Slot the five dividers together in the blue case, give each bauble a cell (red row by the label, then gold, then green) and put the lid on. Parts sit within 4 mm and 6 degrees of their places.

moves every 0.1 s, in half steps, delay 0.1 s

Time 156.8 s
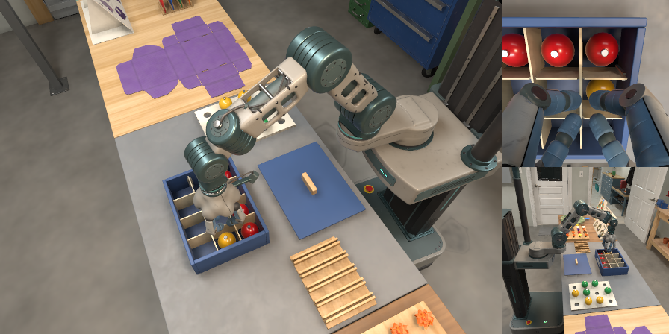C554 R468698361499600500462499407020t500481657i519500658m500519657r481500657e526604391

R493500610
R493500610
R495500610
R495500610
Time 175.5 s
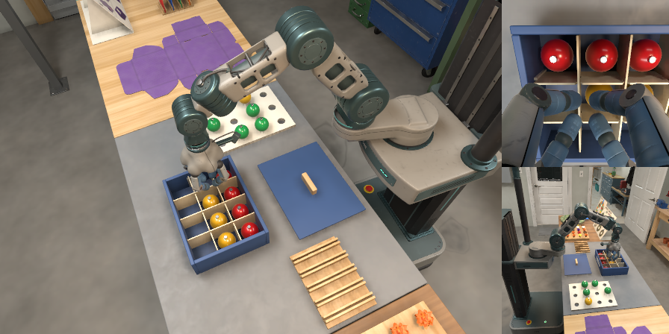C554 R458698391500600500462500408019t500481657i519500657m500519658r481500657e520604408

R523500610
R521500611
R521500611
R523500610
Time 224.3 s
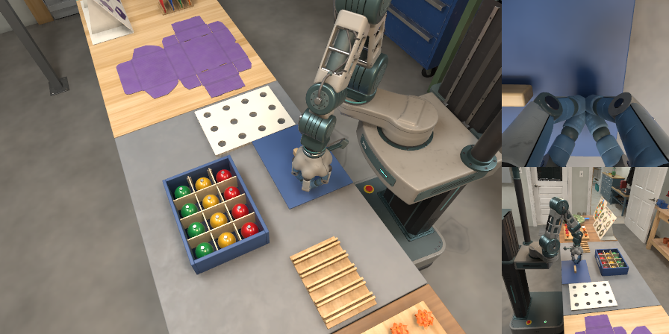C554 R530720395500600500463500407002t500490659i511500659m500511659r489500659e553593426

R500456502t500481500i522500499m500521499r478500499e527494544
R500440502t500478500i523500499m500522499r477500499e540494555
R495434526t500485499e546494568
R489440557
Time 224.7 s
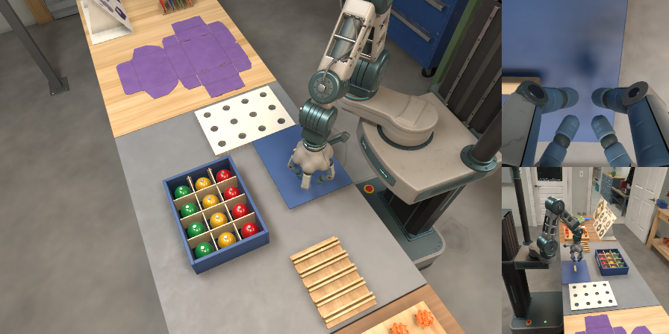C554 R530711396500600500463500407036t500472658i527500658m500527658r472500658e558592434

R483460587500502500500
R480484600500504500500i500500499r499500500
R484498585r501500500
R489500557r501500500
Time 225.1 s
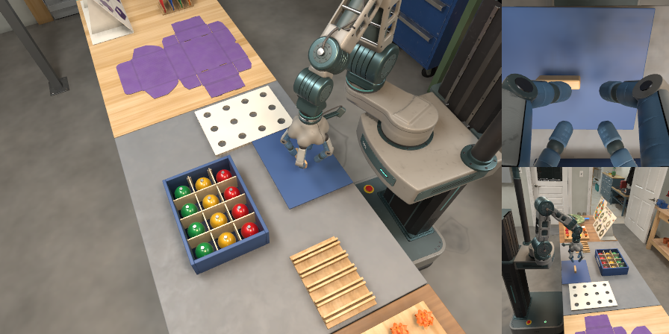C554 R527702412499600499462499408050t500465657i535500658m500535657r465500657e568590449

R494500530
hold
hold
hold
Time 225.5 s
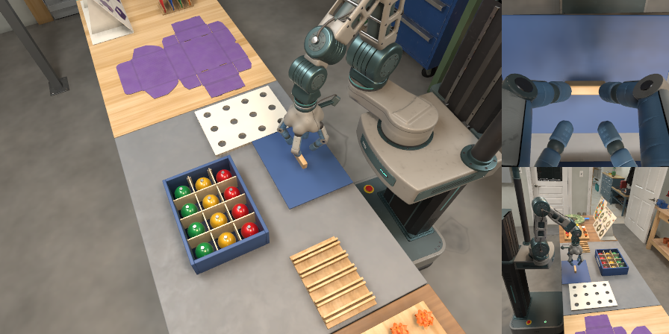C554 R526702420500600499461499408051t500465657i534500657m500535657r466500657e570590452

R498522500
R498546502
R498562502
R500566500500500500500
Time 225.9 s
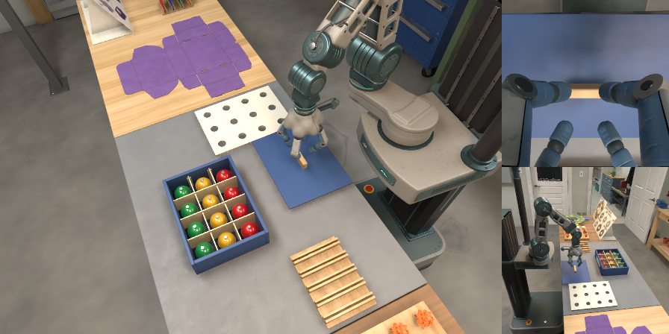C554 R526707420500600500461500408051t500465657i534500657m500535657r466500657e567590449

R502556500
R500540500
R500522500
hold
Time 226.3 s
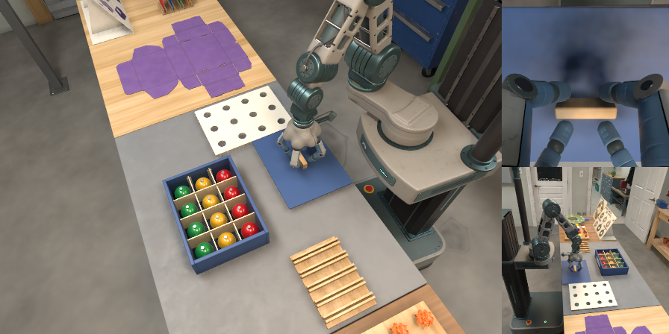C554 R526719420500600500461500408051t500465657i534500657m500535657r466500657e558593443

hold
hold
Rt500504500i496500500m500496500r505500500
hold
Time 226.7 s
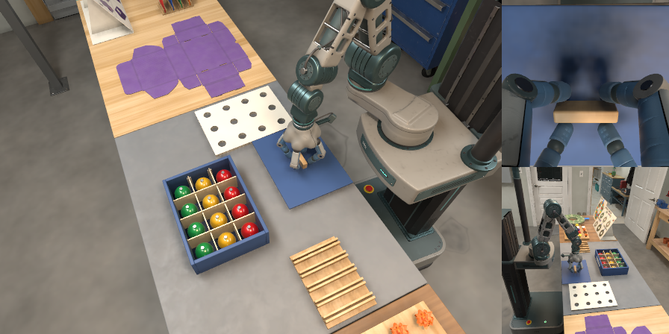C554 R526720420500600500461500408050t500465657i534500657m500535657r466500657e557593442

Rt500504500m500496500r505500500
Rt500504500i496500500m500496500r505500500
Rt500504500m500496500r505500500
Rt500504500i496500500m500496500r505500500
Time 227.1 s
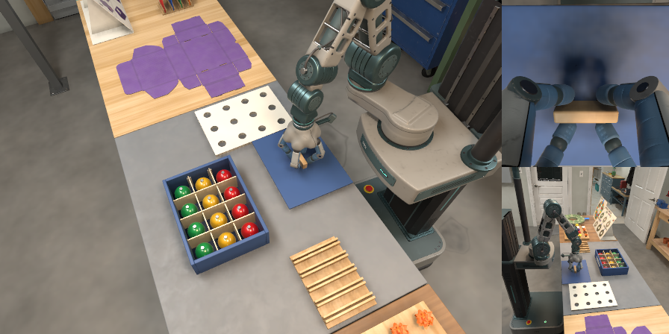C554 R526720420500600500461500408040t500471657i529500657m500530657r472500657e557593442

Rt500504500i496500500m500496500r505500500
Rt500504500m500496500r505500500
Rt500504500i496500500m500496500r505500500
Rt500504501i496500501m500496501r501500500
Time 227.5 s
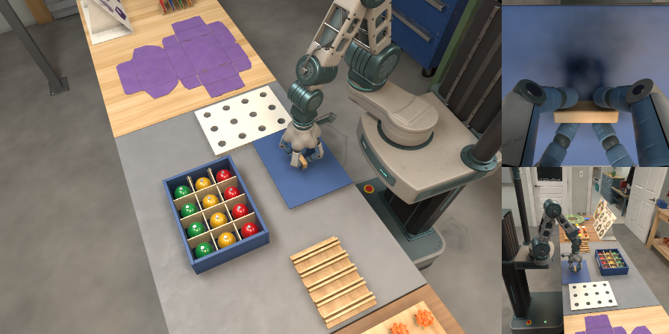C554 R526720420500600500461500408030t500476657i525500657m500525657r477500658e557593442

Rt500499500m500496500r500500499
Ri501500500m500495500
Rt500507497i493500496m500493496r510500496
Rt500517493i479500489m500479489r524500489
Rt500519491i473500485m500474485r528500485
